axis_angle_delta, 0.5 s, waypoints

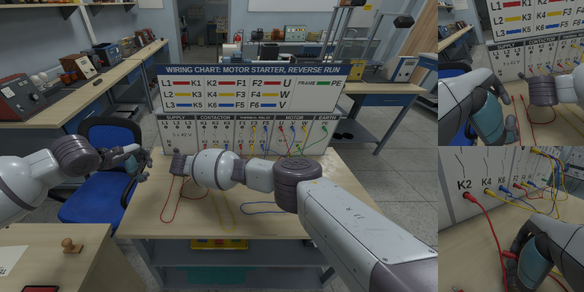R 826 78 798, 29 12 -95, 37 -93 0, 5, tips 25 39 133, 27 75 135, 9 55 93. L 643 258 1023, 5 -42 -91, -100 -9 -1, 13, tips 24 -35 133, 26 -82 136, 9 -55 93. Base. Head 0 38. Camera 160 0 1521, 79 0 -62, 0 -100 0

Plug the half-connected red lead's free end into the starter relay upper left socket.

right position: 0.1 -0.1 -0.1; rotation: -0.89 -0.27 -0.37 0.1; gripper: 0.0; thumb: 0.0 0.4 0.0; index: 0.1 -0.7 -0.1; middle: 0.0 0.0 0.0
left position: 0.0 0.0 -0.1; gripper: 1.4; thumb: 0.0 0.0 0.0; middle: 0.0 0.0 -0.2
base: 0.0 0.0 0.0
head: -0.2 0.1
